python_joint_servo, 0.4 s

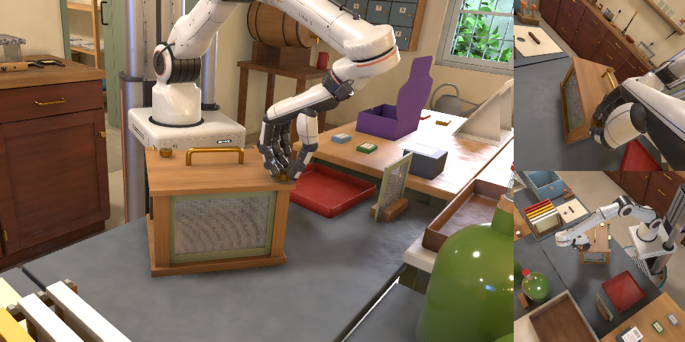R joints -11 42 68 -61 130 109, 618 40 949, -1 2 -100, -81 -58 -1, 18, tips 24 47 176, 30 86 177, 5 87 177, -18 84 173, -39 86 155. Torso joints 496. Base. Camera 1295 -445 1282, -79 48 -38, 49 87 8
arm.servo_j([-0.193, 0.741, 1.188, -1.060, 2.268, 1.899])
arm.gripper.move(0.018)
arm.move_thumb(0.024, 0.047, 0.176)
arm.move_index(0.030, 0.086, 0.177)
arm.move_middle(0.005, 0.087, 0.177)
arm.move_ring(-0.018, 0.084, 0.173)
arm.move_little(-0.039, 0.086, 0.155)
torso.move(0.496)
base.move(0.000, 0.000, 0.000)

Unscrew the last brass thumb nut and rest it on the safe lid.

arm.servo_j([-0.305, 0.494, 1.589, -1.090, 1.676, 1.675])
arm.gripper.move(0.003)
arm.move_thumb(0.023, 0.063, 0.171)
arm.move_index(0.029, 0.080, 0.176)
arm.move_middle(0.006, 0.084, 0.176)
